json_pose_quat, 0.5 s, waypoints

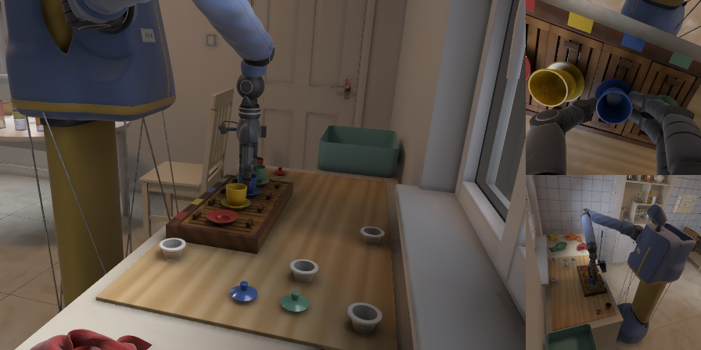R 527 -221 105, 0 1 -100, -18 98 1, 46, tips 0 -35 176, 15 34 177, -15 34 178. Base. Camera 761 -1348 475, -16 94 -30, 98 18 4
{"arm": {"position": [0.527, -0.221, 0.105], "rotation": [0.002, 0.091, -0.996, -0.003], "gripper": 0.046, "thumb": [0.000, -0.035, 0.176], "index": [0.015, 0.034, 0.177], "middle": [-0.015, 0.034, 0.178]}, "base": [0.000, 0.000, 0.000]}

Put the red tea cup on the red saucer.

{"arm": {"rotation": [0.000, 0.091, -0.996, -0.001], "gripper": 0.067, "thumb": [0.000, -0.045, 0.176], "index": [0.015, 0.044, 0.178], "middle": [-0.015, 0.044, 0.178]}}
